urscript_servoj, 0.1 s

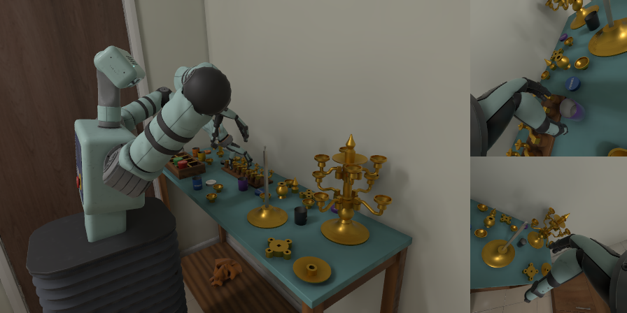R joints -35 139 87 129 145 -125 155, 360 -196 334, 0 -1 -100, 82 -57 1, 81, tips 13 -10 103, 18 89 104, 3 90 105. L joints 108 55 -106 104 78 -40 65, 555 83 104, -1 0 -100, -83 55 1, 60, tips 12 -3 105, 18 -75 105, 3 -75 105. Torso joints 204. Base. Camera -51 -950 580, 46 82 -33, 86 -51 -6
servoj([-0.6025, 2.4218, 1.5249, 2.2592, 2.5319, -2.1793, 2.7106]) # right
rq_move(0) # right
set_thumb([0.013, -0.010, 0.103]) # right
set_index([0.018, 0.089, 0.104]) # right
set_middle([0.003, 0.090, 0.105]) # right
servoj([1.8850, 0.9629, -1.8473, 1.8143, 1.3654, -0.7060, 1.1384]) # left
rq_move(67) # left
set_thumb([0.012, -0.003, 0.105]) # left
set_index([0.018, -0.075, 0.105]) # left
set_middle([0.003, -0.075, 0.105]) # left
set_torso([0.204])
set_base([0.000, 0.000, 0.0000])

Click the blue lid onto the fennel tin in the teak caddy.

servoj([1.8678, 0.8197, -1.8156, 1.6331, 1.5416, -0.6235, 0.8228]) # left
rq_move(65) # left
set_index([0.018, -0.076, 0.105]) # left
set_base([0.000, 0.000, -0.0002])
